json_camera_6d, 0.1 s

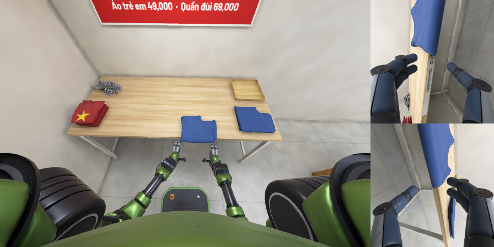R 202 194 940, 2 -60 80, 10 -79 -60, 55, tips 0 -37 146, 12 35 147, -12 35 147. L -52 178 952, 21 -59 78, 3 80 60, 55, tips 0 37 146, 12 -35 147, -12 -36 146. Base. Head 0 57. Camera 1719, 0 -54 -84
{"right": {"position": [0.202, 0.194, 0.940], "rotation": [-0.995, -0.093, -0.046, 0.102, -0.793, -0.600], "gripper": 0.055, "thumb": [0.000, -0.037, 0.146], "index": [0.012, 0.035, 0.147], "middle": [-0.012, 0.035, 0.147]}, "left": {"position": [-0.052, 0.178, 0.952], "rotation": [0.978, 0.103, -0.183, 0.027, 0.803, 0.596], "gripper": 0.055, "thumb": [0.000, 0.037, 0.146], "index": [0.012, -0.035, 0.147], "middle": [-0.012, -0.036, 0.146]}, "base": [0.000, 0.000, 0.000], "head": [0.000, 1.001]}

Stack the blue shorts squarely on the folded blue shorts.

{"right": {"position": [0.195, 0.190, 0.948], "rotation": [-0.999, 0.012, -0.031, 0.010, -0.776, -0.631], "gripper": 0.055, "thumb": [0.000, -0.037, 0.146], "index": [0.012, 0.035, 0.147], "middle": [-0.012, 0.035, 0.147]}, "left": {"position": [-0.031, 0.185, 0.955], "rotation": [0.947, 0.256, -0.192, -0.080, 0.769, 0.634], "gripper": 0.055, "thumb": [0.000, 0.037, 0.146], "index": [0.012, -0.035, 0.147], "middle": [-0.012, -0.035, 0.147]}, "base": [0.000, 0.000, 0.000], "head": [0.000, 1.001]}
